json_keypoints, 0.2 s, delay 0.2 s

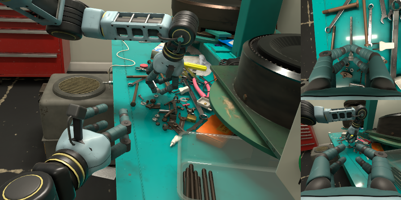R 297 126 115, 45 90 0, 90 -45 0, 23, tips 19 -20 131, 19 20 131, -19 20 131, -19 -20 131. L 440 440 38, -15 43 -89, 98 -5 -19, 0, tips 19 5 128, 19 -5 126, -19 -11 130, -19 12 130. Camera 293 -324 398, 14 87 -47, 99 -13 6
{"right": {"points": [243.1, 18.7, 114.7, 277.2, 135.8, 114.6, 315.9, 116.5, 114.7], "thumb": [18.6, -19.8, 131.3], "index": [18.6, 19.6, 131.3], "middle": [-18.6, 19.6, 131.3], "ring": [-18.6, -20.1, 131.3]}, "left": {"points": [457.3, 388.5, 145.1, 449.5, 439.4, 36.3, 429.8, 440.4, 40.0], "thumb": [18.6, 5.2, 127.6], "index": [18.6, -5.1, 126.4], "middle": [-18.6, -10.9, 130.4], "ring": [-18.6, 12.0, 130.2]}}

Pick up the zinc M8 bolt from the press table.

{"right": {"points": [243.2, 18.8, 114.6, 277.2, 136.0, 114.5, 316.2, 116.5, 114.6], "thumb": [18.6, -19.6, 131.3], "index": [18.6, 20.0, 131.4], "middle": [-18.6, 20.0, 131.4], "ring": [-18.6, -19.9, 131.4]}, "left": {"points": [457.4, 388.5, 145.2, 450.8, 439.3, 36.1, 428.6, 440.4, 40.3], "thumb": [18.6, 10.8, 129.5], "index": [18.6, -11.9, 129.1], "middle": [-18.6, -8.0, 129.4], "ring": [-18.6, 9.1, 129.1]}}
